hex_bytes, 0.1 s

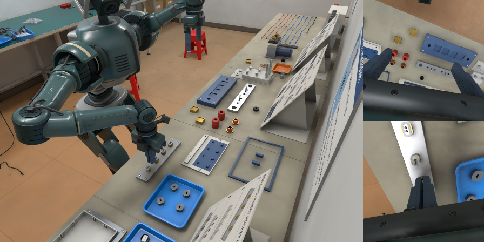R -131 664 658, 0 100 1, 86 0 -51, 3. L 40 403 1092, 0 100 0, 39 0 92, 110. Base. Camera 725, -2 60 80, 100 3 0

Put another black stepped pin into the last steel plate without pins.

7C17E5810800800800F43800800800800800800000800800800
